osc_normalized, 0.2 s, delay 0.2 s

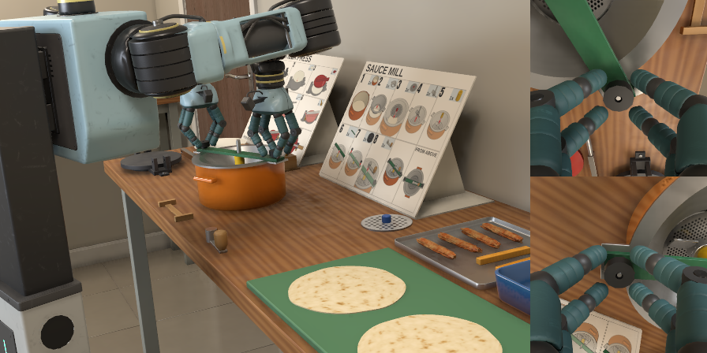R 471 24 129, 0 1 -100, -25 97 1, 18, tips 19 -17 131, 19 17 131, -19 17 131, -19 -17 131. L 436 246 129, 0 0 -100, -95 32 0, 19, tips 19 17 131, 19 -17 131, -19 -17 131, -19 17 131. Base. Camera -517 -1231 490, 59 77 -25, 78 -62 -8

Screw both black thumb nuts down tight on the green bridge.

[-0.003, -0.005, -0.001, -0.006, -0.006, 0.638, 0.67, 0.000, 0.000, 0.000, 0.000, 0.000, 0.000, 0.000, 0.000, 0.000, 0.000, 0.000, 0.000, 0.003, -0.002, 0.000, 0.000, 0.003, 0.634, 0.67, 0.000, 0.000, 0.000, 0.000, 0.000, 0.000, 0.000, 0.000, 0.000, 0.000, 0.000, 0.000, 0.000, 0.000, 0.000]
